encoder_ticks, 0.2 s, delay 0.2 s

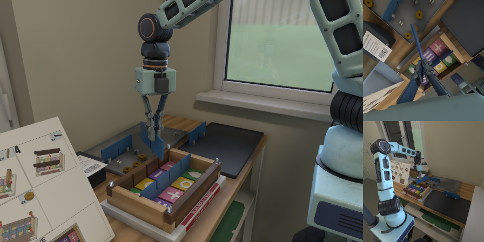R joints -46 30 -43 98 25 60 26, 515 125 953, 2 2 -100, -52 -86 -3, 3. Torso joints 302. Base. Camera 128 668 1237, 45 -82 -35, -87 -49 2
1527,2393,1562,3161,2329,2730,2343,3,302,0,0,2048

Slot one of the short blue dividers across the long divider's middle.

1445,2261,1608,3310,2208,2673,2174,0,302,0,0,2048
